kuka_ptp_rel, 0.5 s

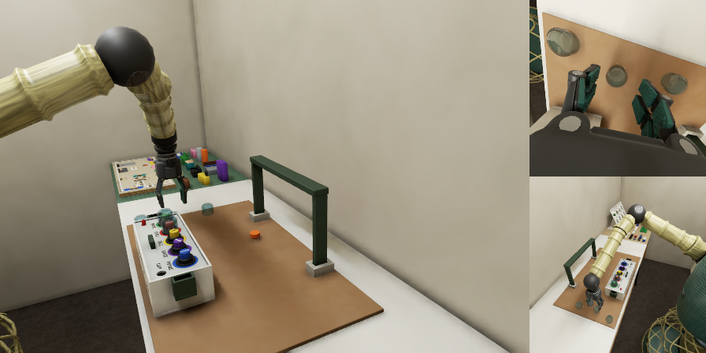R joints 113 8 55 97 -67 -59 -11, 699 125 99, 0 0 -100, 100 -7 0, 66. Torso joints 654. Base. Camera 435 -1068 538, 45 84 -30, 87 -48 -5

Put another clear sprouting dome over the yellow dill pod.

PTP_REL {A1 -0.94, A2 -0.49, A3 -1.19, A4 -0.08, A5 -0.79, A6 1.48, A7 0.35}
